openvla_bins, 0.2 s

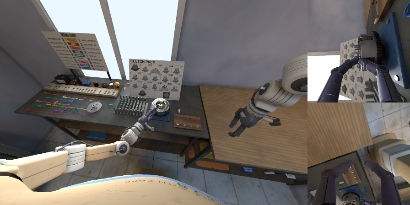R 367 126 483, 0 65 76, -51 65 -56, 27, tips 0 -22 146, 0 22 146. L 10 48 685, 61 -61 52, 0 65 76, 0, tips 0 6 145, 0 -7 146. Base. Head 8 49. Camera 1441, 0 -65 -76

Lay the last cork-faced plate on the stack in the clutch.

128 128 128 128 128 128 56 128 128 128 128 128 128 128 128 128 128 128 128 0 128 133 132 128 121 136 128 128 128 128 128
